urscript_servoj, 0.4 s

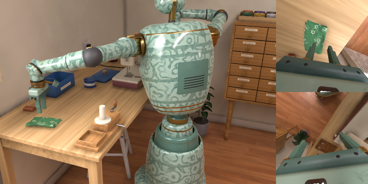R joints 120 52 -96 116 -114 112 -153, 464 -227 228, 0 0 -100, 1 100 0, 110. L joints 94 130 -100 84 124 -88 33, 92 725 102, 0 0 -100, -82 57 0, 38. Torso joints 224. Base. Camera -1335 834 804, 83 -37 -41, -40 -92 0
servoj([2.0953, 0.9143, -1.6800, 2.0179, -1.9923, 1.9560, -2.6757]) # right
rq_move(0) # right
servoj([1.6363, 2.2616, -1.7403, 1.4580, 2.1640, -1.5390, 0.5812]) # left
rq_move(167) # left
set_torso([0.224])
set_base([0.000, 0.000, 0.0000])

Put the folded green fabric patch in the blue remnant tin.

servoj([2.0954, 0.9131, -1.6799, 2.0173, -1.9924, 1.9561, -2.6752]) # right
servoj([1.6487, 2.2457, -1.7625, 1.4405, 2.1546, -1.5230, 0.5709]) # left
set_base([0.000, 0.000, 0.0001])
